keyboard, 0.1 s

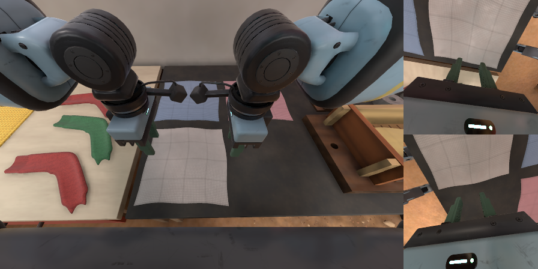R 78 289 176, 1 100 0, 1 0 100, 40. L -123 290 181, 0 100 0, -1 0 -100, 40. Base. Head 0 55. Camera 407, 0 82 57, 100 0 0

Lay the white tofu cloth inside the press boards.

R> a7 f12 z4 L> a8 f12 w1 z4
